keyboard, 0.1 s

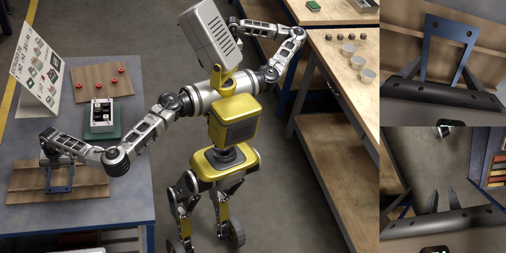R 250 1137 1588, 0 100 0, -96 0 -26, 24. L -446 1281 988, 0 100 0, 99 0 13, 97. Base. Camera 1320, 4 71 71, 100 -6 0

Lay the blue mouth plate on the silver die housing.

L> r2 x10
